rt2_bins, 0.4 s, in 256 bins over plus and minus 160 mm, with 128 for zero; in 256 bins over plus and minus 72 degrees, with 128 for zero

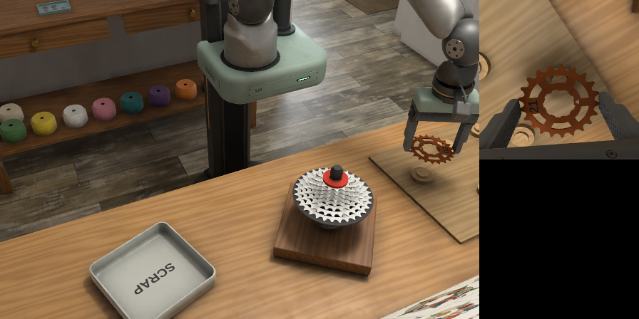R 603 134 96, 0 0 -100, -47 -88 0, 86. Base. Camera 1123 -512 711, -68 30 -66, 41 91 0

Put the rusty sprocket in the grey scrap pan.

0 128 128 196 128 128 128 80 128 128 128
